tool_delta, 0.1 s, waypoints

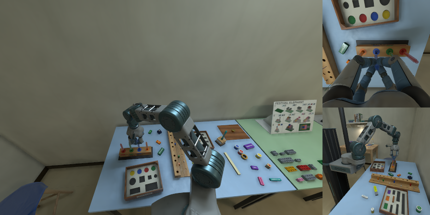R -167 655 455, 0 100 0, -76 0 65, 7, tips 0 -11 157, 13 0 157, 0 15 157, -12 0 157. Base. Camera 1570, 0 61 79, 100 0 0

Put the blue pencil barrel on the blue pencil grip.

R500500502500500500493t500512494i477502486m502476485r520502488 B499500500
